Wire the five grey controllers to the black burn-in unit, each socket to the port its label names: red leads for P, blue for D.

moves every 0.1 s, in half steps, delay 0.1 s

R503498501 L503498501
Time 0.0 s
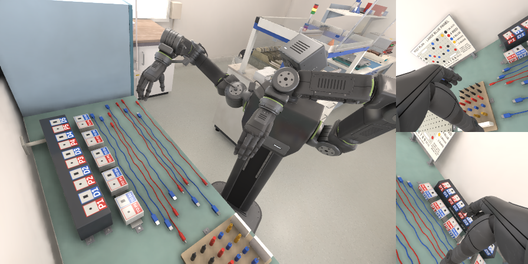C540 R476606422500600500444500417081t513490603i518589604m503590605r489590602l476588586e511591507 L553598360500600500556500583081t513510603i518411604m503410605r489410602l476412586e639544359

Lm500501500
Li498500500m500516499r500509501l500502501
Li497500500m500537488r500536496l502520506
Li496500500m501547468r502553473l505545497
Li497500500m502535463r502543457l506551473
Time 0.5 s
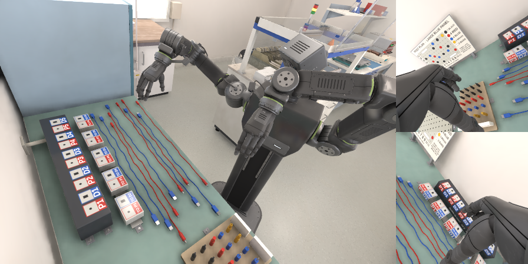C540 R476606422500600500444500417081t513490603i518589604m503590605r489590602l476588586e511591507 L552598360500600500556500583073t513510603i515411604m503439599r489435601l478425591e639544359

Lm501515474r502520462l503531461
Lr501503481l502510471
Lm500501495
Lm500500496r500499496l501500495
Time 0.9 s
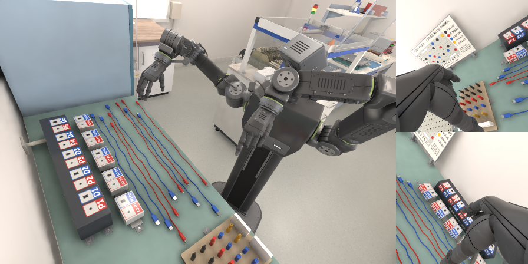C540 R476606422500600500444500417081t513490603i518589604m503590605r489590602l476588586e511591507 L553598360500600500556500583061t513511603i513411604m505463566r492467559l482467554e639544359

Rm500499500 Lr500500498l500500498
Ri498500500m500484499r500491501l500498501 Lr500500498l500500498
Ri496500500m500463488r500464495l502480506 Ll500500499
Ri496500500m501453468r502447473l505455497
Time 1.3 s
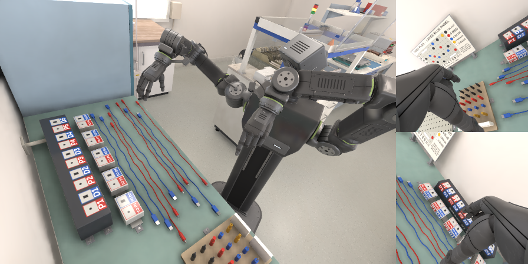C540 R476606422500600500444500417081t513490603i517589604m503579605r489584603l476586587e511591507 L553598360500600500556500583061t513511603i513411604m505463563r492467556l482468551e639544359

Ri497500500m502465463r502457456l506449473
Rm501485474l503469461
Rl502490471
Rm500499495l500500487
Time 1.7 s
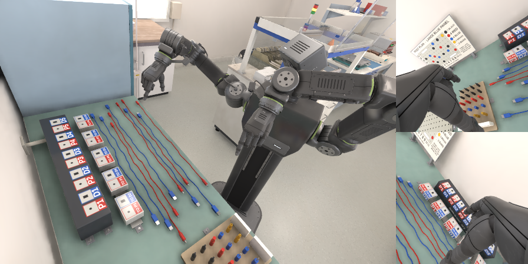C540 R476606422500600500444500417061t513489603i513589604m505537567r491533560l482533555e511591507 L553598360500600500556500583061t513511603i513411604m505463563r492467556l482468550e639544359

Rm500500496r500501496l501500495
R503496501
R503488501e500490500 L504490499e500490500
R503478501r500500499e500480500 L504478499e500480500
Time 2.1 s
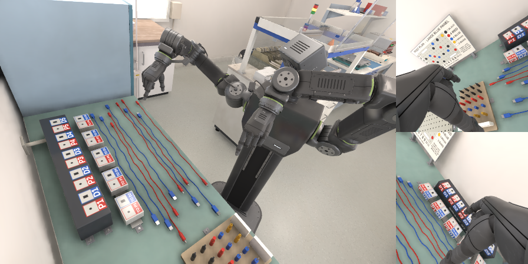C540 R476606422500600500444500417061t513489603i513589604m505537563r491534556l482533551e511591507 L553598360500600500556500583061t513511603i513411604m505463563r492467556l482468550e639544359

R506464501e500466500 L504464502e498466501
R506452501e500456500 L504454502e498456501
R506440501e498450497 L504442502e498448501
R503434501e495446496 L503434501e500444500
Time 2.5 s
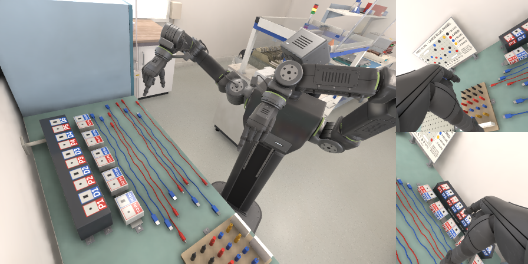C540 R476599422500600500444500417061t513489603i513589604m505537563r491533556l482533550e511585507 L553591360500600500556500583061t513511603i513411604m505463563r492467556l482468550e639538359

R503432501e495444496 L503432501e500442500
R503436501e498442497 L503436501e499442498
R504440499e499442498 L503440501e497442499
R504440499e500442500 L504442499e497442499
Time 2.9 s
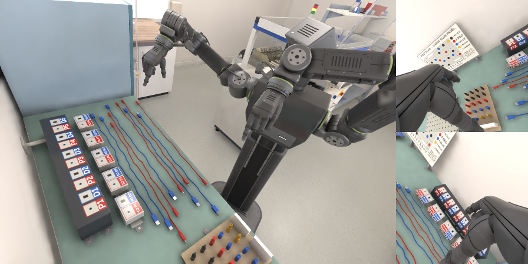C540 R476590422500600500444500417061t513489603i513589604m505537563r491533556l482533550e510578506 L553582360500600500556500583061t513511603i513411604m505463563r492467556l482468550e639531359

R504440499e500442500 L504440499e498442501
R503442501e500442500 L504442499e498442501
R503440501e500444500 L503440501e498442501
R503442501e500444500 L503444501e497442499
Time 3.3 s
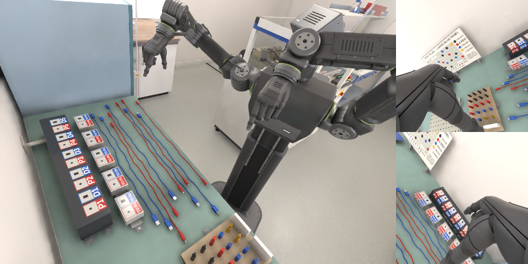C540 R476580422500600500444500417061t513489603i513589604m505537563r491533556l482533550e510567506 L553572360500600500556500583061t513511603i513411604m505463563r492467556l482468550e640520359

R503440501e500442500 L504442502e497442499
R503438501e499442498 L504440502e497442499
R504440499e500442500 L504442502e498442501
R506440501e500444500 L504440499e498442501
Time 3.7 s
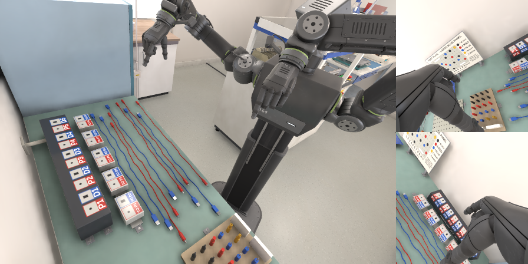C540 R476572422500600500444500417061t513489603i513589604m505537563r491533556l482533550e510560506 L553564360500600500556500583061t513511603i513411604m505463563r492467556l482467550e639513359

R506442501e500444500 L504442499e498442501
R503440501e500444500 L504440499e497442499
R503442501e500442500 L503442501e497442499
R503442501e500442500 L503442501e497442499
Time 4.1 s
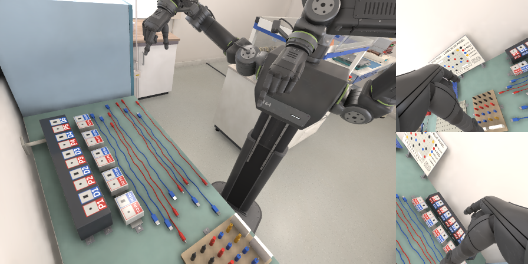C540 R476562422500600500444500417061t513489603i513589604m505537563r491533556l482533550e510549506 L553554360500600500556500583061t513511603i513411604m505463563r492467556l482468550e640501359

R503442501e500442500 L503442501e497442499
R504438499e500442500 L504440502e498442501
R506440501e500442500 L506442501e498442501
R506444501e501442502 L506444501e497442499
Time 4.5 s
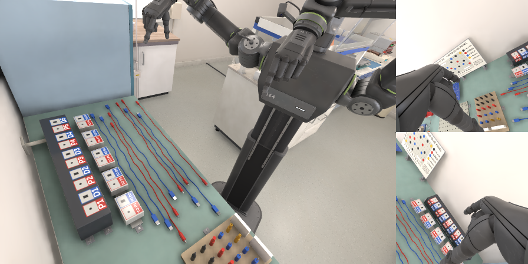C540 R476554422500600500444500417061t513489603i513589604m505537563r491533556l482533550e510542506 L552546360500600500556500583061t513511603i513411604m505463563r492467556l482468550e639495359

R504450502e503442505 L506450501e497442499
R503458501e503448505 L503460501e496450498
R503470501e502464503 L503472501e497464499
hold
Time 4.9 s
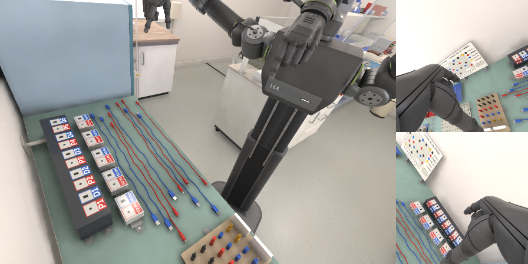C540 R476546422500600500444500417061t513489603i513589604m505537563r491533556l482533550e511532507 L553539360500600500556500583061t513511603i513411604m505463563r492467556l482467550e639484359

hold
hold
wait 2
L502502503503500501500
L497510509507502503500
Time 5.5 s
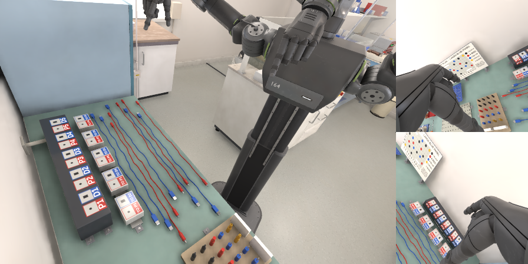C540 R476545422500600500444500417061t513489603i513589604m505537563r491533556l482533550e511531507 L552538360500600500556500583061t513511603i513411604m505463563r492467556l482468550e639483359

L491522518515504504500
L481534529524506508500
L475546541537508512500
L469556554548508514500e472546444
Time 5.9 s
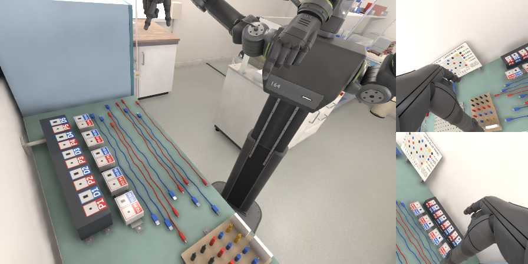C540 R476545422500600500444500417061t513489603i513589604m505537563r491533556l482533550e511531507 L549543364497599511558493581061t513511603i513411604m505463563r492467556l482468550e637486355

L466562568559508516500e469558432
L465564584569508516500e463572424
L464560597582506517500e461586420
L466550607593502517500e461600417
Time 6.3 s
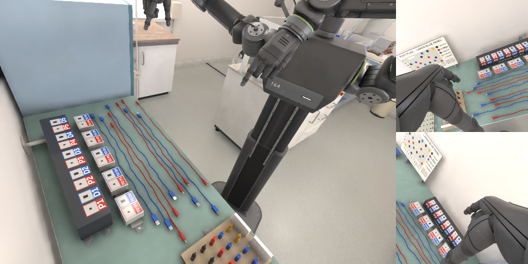C540 R476545422500600500444500417061t513489603i513589604m505537563r491533556l482533550e511531507 L544551375491592538563475574061t513511603i513411604m505463563r492467556l482468550e634492348

L468536613604496519500e463618416
L472518613615492517500e468634416
L478498607625486515500e473652420
L481478590635482511500e478668428
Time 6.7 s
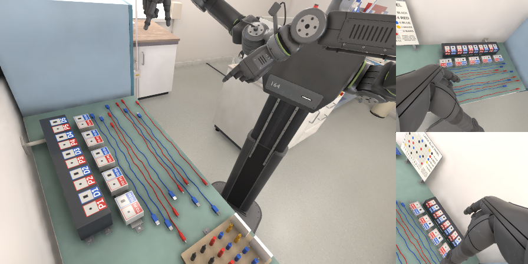C540 R476545422500600500444500417061t513489603i513589604m505537563r491533556l482533550e511531507 L538556393483557580565446553061t513511603i513411604m505463563r492467556l482468550e628508335

L484460569641478509500e486682440
L485446539647474507500e496696452
L488438503650470505500e508706468
L491436465655466502500e519712485
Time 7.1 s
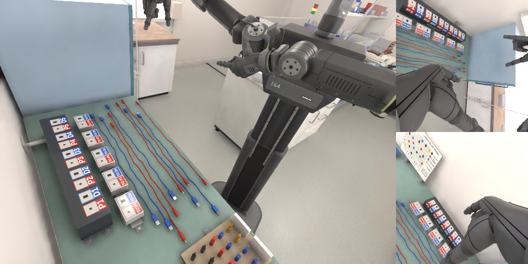C540 R476545422500600500444500417061t513489603i513589604m505537563r491533556l482533550e511531507 L534548405471488595565425510061t513511603i513411604m505463563r492467556l482468550e625534325

L498446425659464499500
L505466386660460498500
L514492353660456498500e561712544
L527528325660454498500e572702565
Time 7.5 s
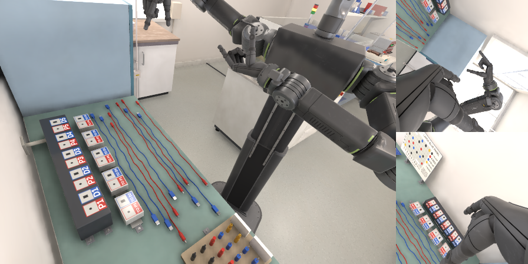C540 R476545422500600500444500417061t513489603i513589604m505537563r491533556l482533550e511531507 L532538392456424548568437462061t513511603i513411604m505463563r492467556l482468550e629565323

L544564311658450498500e585690583
L563600306656448499500e591674600
L579626309651444502500
L594642317647440507500e584638629
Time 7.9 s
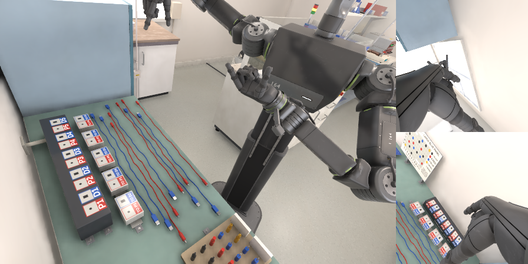C540 R476545422500600500444500417061t513489603i513589604m505537563r491533556l482533550e511531507 L538546361453419466580477444061t513511603i513411604m505463563r492467556l482468550e641594334

L608656327640438512500e575622640
L624670340634434513500e569604649
L640688360625430515500e567586653
L657700385621426515500e563568655
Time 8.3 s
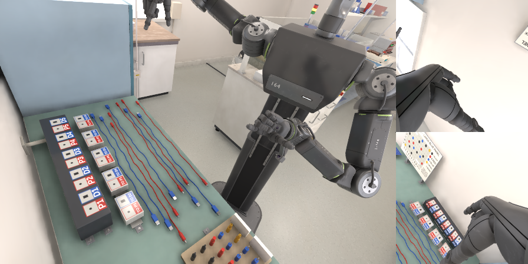C540 R476545422500600500444500417061t513489603i513589604m505537563r491533556l482533550e511531507 L555571332477466409594516471061t513511603i513411604m505463563r492467556l482468550e654614353

L671708410617424516500e559552653
L680710434610424517500e555536646
L686706462603424517500e550524640
L684694487593424517500e544512630
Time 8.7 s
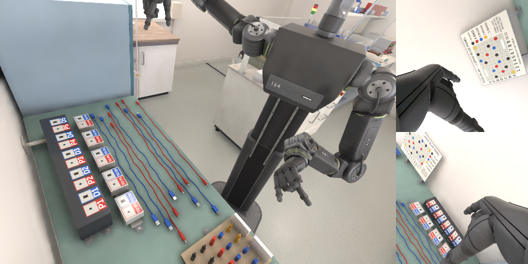C540 R476545422500600500444500417061t513489603i513589604m505537563r491533556l482533550e511531507 L581605317515526405594527522061t513511603i513411604m505463563r492467556l482468550e664623376

L678674510582426515500e539502619
L665650527570432511500e533496606
L650626537559438509500
L630602540547448505500
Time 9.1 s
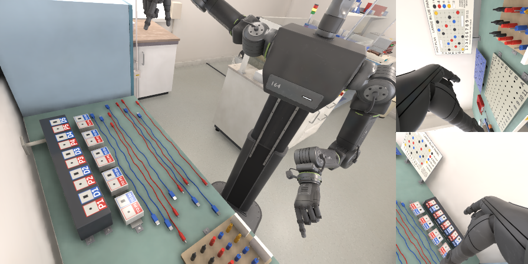C540 R476545422500600500444500417061t513489603i513589604m505537563r491533556l482533550e511531507 L609633319541564435576515564061t513511603i513411604m505463563r492467556l482468550e672624395

L606578540537456502500
L579554531527468501500
L551534521517478500500
L529518512
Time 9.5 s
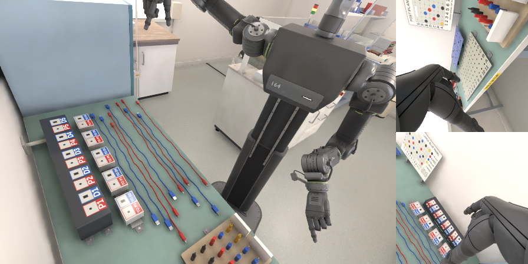C540 R476545422500600500444500417061t513489603i513589604m505537563r491533556l482533550e511531507 L625646326552576461558501581061t513511603i513411604m505463563r492467556l482468550e675622406

hold
hold
hold
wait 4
L504500499
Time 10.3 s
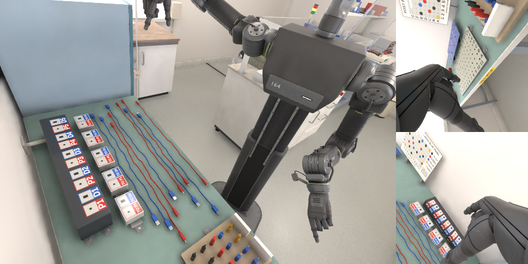C540 R476545422500600500444500417061t513489603i513589604m505537563r491533556l482533550e511531507 L627647327553576464556500583061t513511603i513411604m505463563r492467556l482468550e676622407

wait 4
R507498493497500499500
R513498479495500496500
R524498457488498493500
R537498434481498486500e468518471
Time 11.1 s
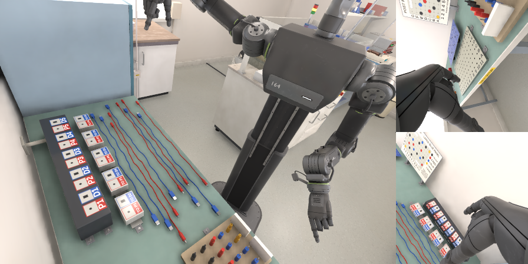C540 R477545421501600499444500417061t513489603i513589604m505537563r491533556l482533550e510531506 L627647327553576464556500583061t513511603i513411604m505463563r492467556l482468550e676622407

R552498412474496479500e457532461
R567496395464498469500e449544450
R583492387458498459500e445564443
R594484386449502445500e445584436
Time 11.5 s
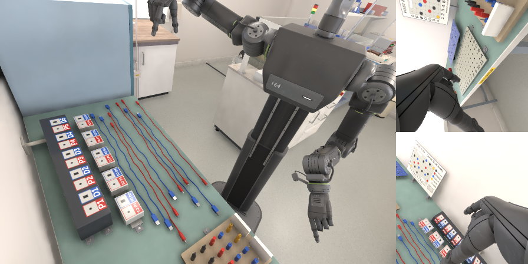C540 R487545405516597482445494417061t513489603i513589604m505537563r491533556l482533550e502538498 L627647327553576464556500583061t513511603i513411604m505463563r492467556l482468550e676622407

R601474396442504431500e450608433 Le500500500
R601462413436510413500e461632435
R587452439433514393500e479658440
R562452463433520372500e502680446
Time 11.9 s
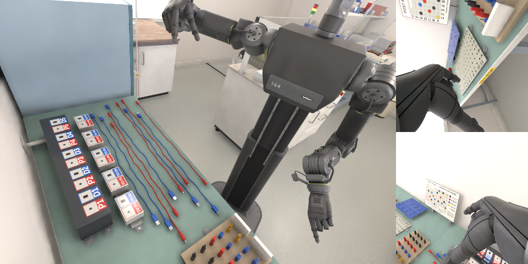C540 R501541390545578457440491421061t513489603i513589604m505537563r491533556l482533550e496550491 L627647326553576464556500583061t513511603i513411604m505463563r492467556l482468550e676622407

R528474481440524343500e532700454 L503498501
R496514486451522312500e568712464
R464560486461518280500e605714477
R435598486463512255500e642706489
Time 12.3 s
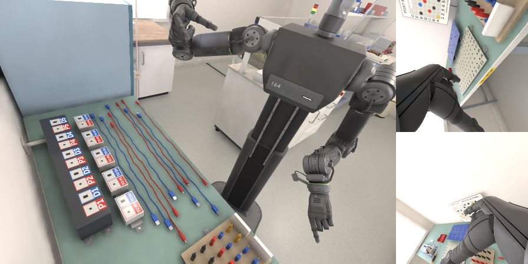C540 R506537384575492434439531427061t513489603i513589604m505537563r491533556l482533550e502587482 L627647326553576464556500583061t513511603i513411604m505463563r492467556l482468550e676622407

R415614492454508244500e665678498
R405614501440510253500e661640500
R401614511432516276500e647602500
R405628520429524297500e629574498
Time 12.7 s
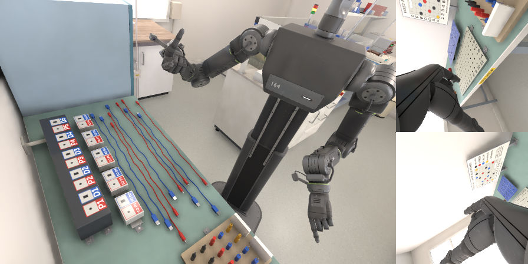C540 R491549383512418444495556417061t513489603i513589604m505537563r491533556l482533550e521608481 L627647326553576464556500583061t513511603i513411604m505463563r492467556l482468550e676622407

R416656530431532311500e616556497
R435688536436538319500e611544497
R464714543440542328500e607534498
R500730546447546338500e601526497
